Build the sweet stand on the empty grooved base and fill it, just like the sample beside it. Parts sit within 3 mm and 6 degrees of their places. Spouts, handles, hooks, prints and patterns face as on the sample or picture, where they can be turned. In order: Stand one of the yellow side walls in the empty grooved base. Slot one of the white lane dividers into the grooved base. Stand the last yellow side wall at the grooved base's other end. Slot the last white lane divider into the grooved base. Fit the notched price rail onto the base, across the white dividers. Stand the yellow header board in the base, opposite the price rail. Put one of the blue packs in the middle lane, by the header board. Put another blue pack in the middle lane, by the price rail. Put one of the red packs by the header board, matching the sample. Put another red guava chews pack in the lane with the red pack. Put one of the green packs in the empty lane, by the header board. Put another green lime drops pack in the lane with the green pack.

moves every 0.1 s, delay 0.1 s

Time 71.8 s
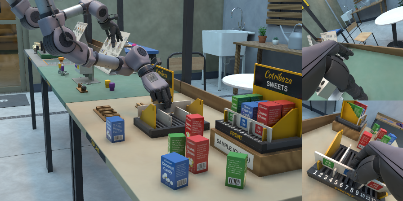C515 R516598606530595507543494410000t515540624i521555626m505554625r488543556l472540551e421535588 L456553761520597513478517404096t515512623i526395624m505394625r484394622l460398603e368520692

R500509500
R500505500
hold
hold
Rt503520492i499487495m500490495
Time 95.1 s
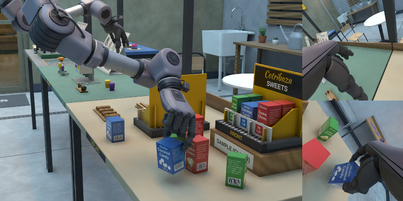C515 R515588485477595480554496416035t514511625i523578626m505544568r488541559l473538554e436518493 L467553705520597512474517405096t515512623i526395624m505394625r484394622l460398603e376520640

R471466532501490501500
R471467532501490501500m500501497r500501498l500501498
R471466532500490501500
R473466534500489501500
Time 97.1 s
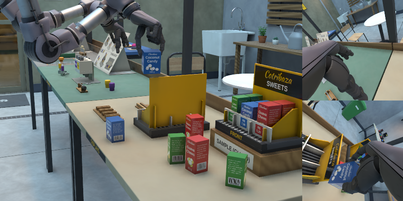C515 R502541578505595469600497507035t514511625i523578626m505545563r488542556l472539551e416536554 L467553705520597512474517405096t515512623i526395624m505394625r484394622l460398603e376520640

R519519540501486499500
R521534528501490499500
R521544518500494500500
R521550508500497500500
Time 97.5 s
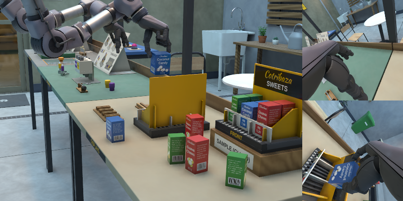C515 R510548595511595471596497526035t514511625i523578626m505545563r488542556l472539551e418533562 L467553705520597512474517405096t515512623i526395624m505394625r484394622l460398603e376520640

R519551504501498500500
R516548501
R514543500
R509533499
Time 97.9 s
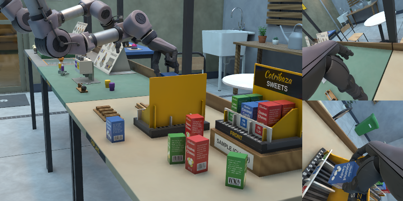C515 R518568598512595471595497530035t514511625i523578626m505545563r488542556l472539551e422533560 L467553705520597512474517405096t515512623i526395624m505394625r484394622l460398603e376520640

R504523498
R501512498
hold
hold
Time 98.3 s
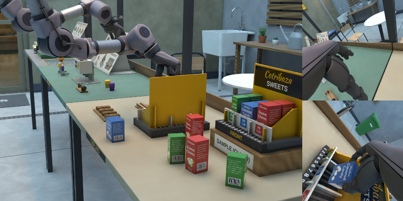C515 R520578598512595472595497530035t514511625i523578626m505545563r488542556l472539551e424533559 L467553705520597512474517405096t515512623i526395624m505394625r484394622l460398603e376520640

Rt503512499l500501500
R500500500
R500499501498500499500
R500498501497500498500
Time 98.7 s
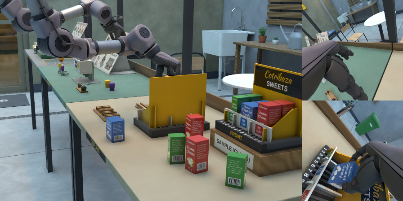C515 R520579598512595472595497530035t516511625i523578626m505545563r488542556l472540551e424533559 L467553705520597512474517405096t515512623i526395624m505394625r484394622l460398603e376520640

R499498502495501497500
R500498502494501496500
R500498502494501497500
R500498502496501498500
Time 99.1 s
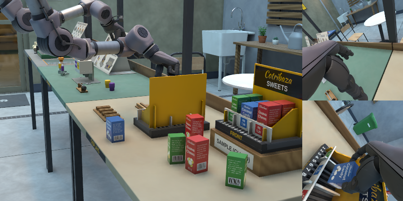C515 R520578598515593465595495529036t516511625i523578626m505545563r488542556l472540551e423532561 L467553705520597512474517405096t515512623i526395624m505394625r484394622l460398603e376520640

hold
R500500500499500499500
Rt500512499
hold
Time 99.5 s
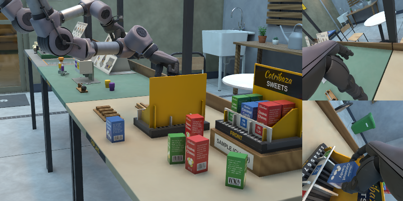C515 R520577599517591462596494529036t516511625i523578626m505545563r488542556l472540551e423532563 L467553705520597512474517405096t515512623i526395624m505394625r484394622l460398603e376520640

R500500499
R502506495499500501500
R505512490498499502500
R506518488
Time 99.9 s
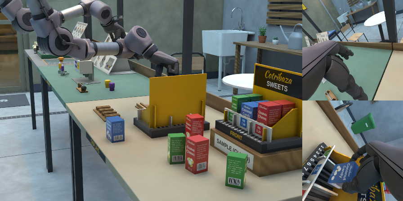C515 R520578598517591461596495529035t515511625i523578626m505545563r488542556l472540551e423532562 L467553705520597512474517405096t515512623i526395624m505394625r484394622l460398603e376520640

R505521489499499501500
R503522491
R503519494
R502514496
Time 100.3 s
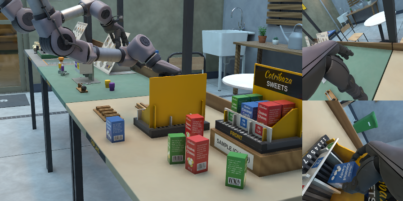C515 R522587593516590460595497530035t515511625i523578626m505545563r488542556l472540551e426532560 L467553705520597512474517405096t515512623i526395624m505394625r484394622l460398603e376520640

R501510498
hold
hold
hold
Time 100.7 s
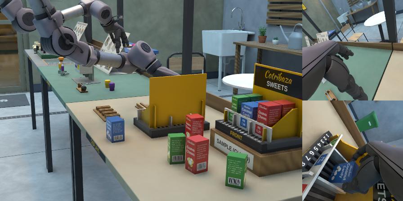C515 R523591592516590460595497530035t515511625i523578626m505545563r488542556l472540551e427532559 L467553705520597512474517405096t515512623i526395624m505394625r484394622l460398603e376520640

R500499500500500499500
R500498500
R500498501500501499500
R501499501500501499500
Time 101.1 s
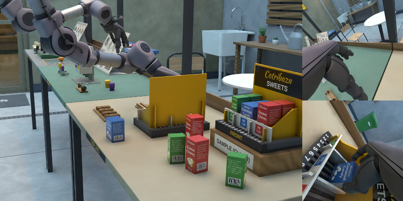C515 R523591592517590460595496530035t515511625i523578626m505545563r488542556l472540551e426532559 L467553705520597512474517405096t515512623i526395624m505394625r484394622l460398603e376520640

R500501501
R500502500
hold
hold
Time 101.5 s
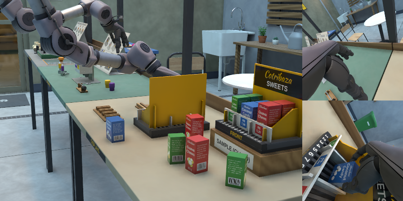C515 R523591592517590460595495529035t515511625i523578626m505545563r488542556l472540551e426532559 L467553705520597512474517405096t515512623i526395624m505394625r484394622l460398603e376520640

hold
Rt501506500i500494500
Rt501500500i500499500
Rt500499500i500501500
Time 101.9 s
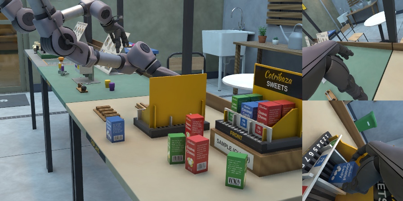C515 R523591592517590460595495529036t515511625i523578626m505545563r488542556l472540551e426532559 L467553705520597512474517405096t515512623i526395624m505394625r484394622l460398603e376520640

hold
Rt499500500i500501500
Rt500499500i500501500
Rt500496500i501504500
Rt500496500
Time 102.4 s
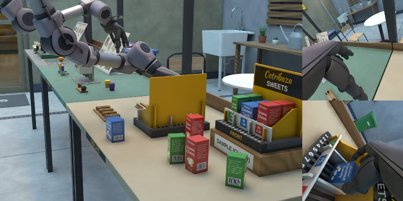C515 R523591592517590460595495529039t515509625i524581626m505545563r488542556l472540551e426532559 L467553705520597512474517405096t515512623i526395624m505394625r484394622l460398603e376520640

Rt500497500i500504500m500500502r500499502l500499501
Rt500501500m500499506r500499505l500499504
R499496502r500499505l500499504
R498489505m500500506r500499505l500499505
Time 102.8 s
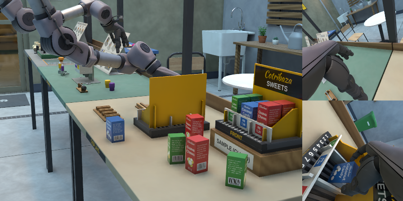C515 R523591592517590460596495529044t515506625i524585626m505544567r488541559l473539553e426532559 L467553705520597512474517405096t515512623i526395624m505394625r484394622l460398603e376520640

R496482508m500500506r500499505l500499504
R494476510500499500500r500499505l500499504
R490474506500496500500
R485474498499491500500
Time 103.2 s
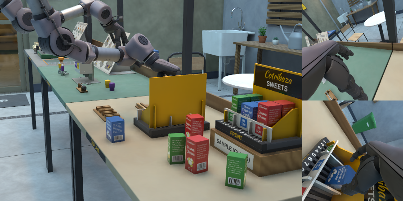C515 R521583596518590460595495531042t515507625i524585626m505544573r489540565l473538559e424532561 L467553705520597512474517405096t515512623i526395624m505394625r484394622l460398603e376520640

R480479490499486500500t500495500i500505500m500500501
R478485486500483500500i500506500
R477491483500482500500t500495500
R477495482500481500500
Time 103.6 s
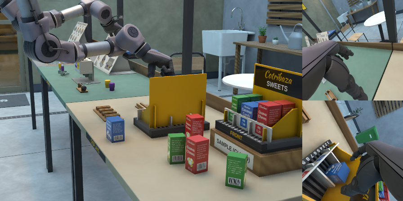C515 R513575592526590464587495550049t515503625i524590626m505544574r489540566l473538559e415536553 L467553705520597512474517405096t515512623i526395624m505394625r484394622l460398603e376520640

R477498483500482500500
R477500483500482500500
R476501483500481500500
R477501483500481500500
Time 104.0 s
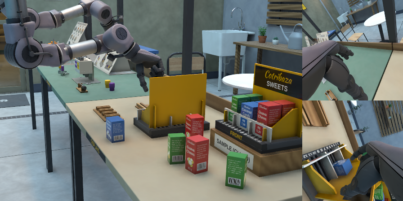C515 R503574585535590473570495571051t515502625i524591626m505544574r489540566l473538559e404539539 L467553705520597512474517405096t515512623i526395624m505394625r484394622l460398603e376520640

R477500483500482500500
R477500482500482500500
R477500482500482500500
R478500483500481501500
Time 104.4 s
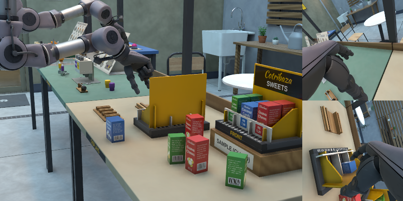C515 R493574579542589483548494587051t515502625i524591626m505544574r489540566l473538559e398538522 L467553705520597512474517405096t515512623i526395624m505394625r484394622l460398603e376520640

R477500483500481501500
R478500483500481500500
R477502482500481500500
R478503482500482500500
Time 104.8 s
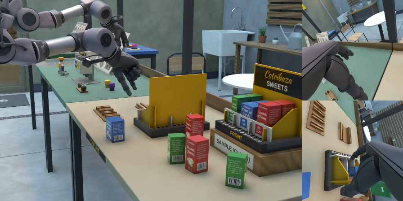C515 R484574572545589495522495597051t515502625i524591626m505544574r489540566l473538559e396531502 L467553705520597512474517405096t515512623i526395624m505394625r484394622l460398603e376520640

R478505483500482501500
R478509483500481501500
R478513482500481500500
R478517482501482500500
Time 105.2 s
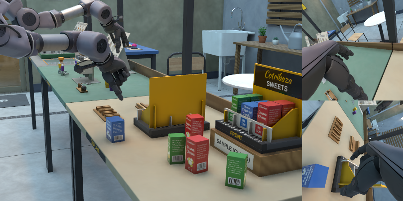C515 R474577565545589506495495600051t515502625i524591626m505544574r489540566l473538559e400520484 L467553705520597512474517405096t515512623i526395624m505394625r484394622l460398603e376520640

R479520484500482500500
R483522486500484501500
R490521491500488501500
R498519496500493500500
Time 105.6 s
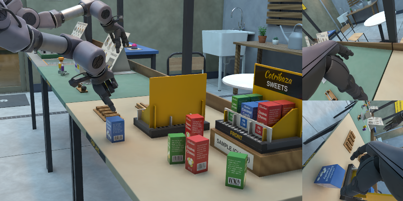C515 R466585559542589517471495596051t515502625i524591626m505544574r489540566l473538559e404511474 L467553705520597512474517405096t515512623i526395624m505394625r484394622l460398603e376520640

R502513501
R502506502
hold
hold
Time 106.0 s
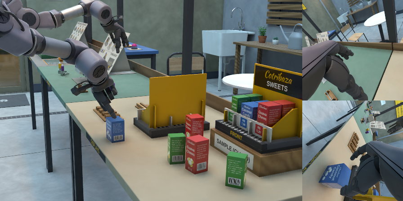C515 R466590559542589519468495594051t515502625i524591626m505544574r489540566l473538559e405513476 L467553705520597512474517405096t515512623i526395624m505394625r484394622l460398603e376520640

R500500500
R501503500t500502500i500497500
R504508501t500503500i499496500
R506513503
R508518504
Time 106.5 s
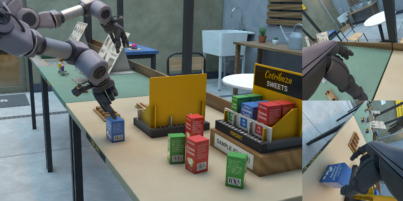C515 R467591559542589519468495594048t515503625i524588626m505544574r489540566l473538559e405514477 L467553705520597512474517405096t515512623i526395624m505394625r484394622l460398603e376520640

R508518504501499500500t500506500i499494500m500500498r500500499l500500499
R507514503t500501500i500500499m500499500r500500501l500499500
R505509501t500502500i500497500m500499500r500500501
Rt500498500i500503500m500500501r500500501l500500501
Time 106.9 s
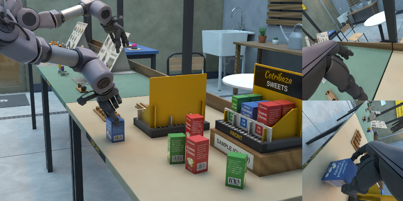C515 R470598561542589520467494594041t515507625i524584626m505543573r489540565l473538559e406519482 L467553705520597512474517405096t515512623i526395624m505394625r484394622l460398603e376520640

R500501500
R500500500
Rt500501500i499495500
Rt500503500i499495500
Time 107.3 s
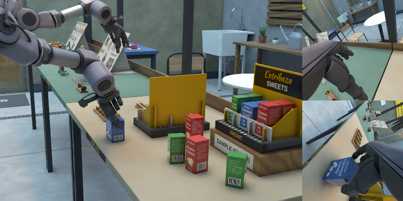C515 R471599561541589520467494594044t515506625i524586626m505543574r489540566l473538560e406519483 L467553705520597512474517405096t515512623i526395624m505394625r484394622l460398603e376520640

hold
Ri499495500
Rt500502500
Ri499495500
Rt500498500i500499500
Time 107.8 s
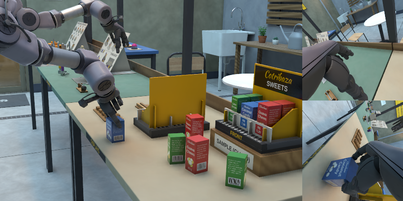C515 R471599561541589520467494594038t515509625i523579626m505543574r489540566l473538560e406520483 L467553705520597512474517405096t515512623i526395624m505394625r484394622l460398603e376520640

Rt501502500i500495500m500500499r500500499l500500499
Rt501508500i500492499m500500497r500500497l500500497
Rt501511499i499489498
R500496500m500500497r500500497
R500488500t500512499i499488498m500500497r500500497l500500498
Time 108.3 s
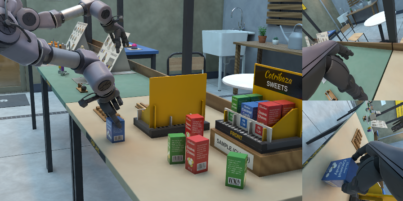C515 R471599561541589520467494594036t515509625i523577626m505543572r489540564l473538557e406520483 L467553705520597512474517405096t515512623i526395624m505394625r484394622l460398603e376520640

R502480503500503500500m500500497l500500498
R505476507500506500500m500500497r500500497l500500498
R508475514500511500500t502512499m500500497r500500497l500500498
R512475519500515500500
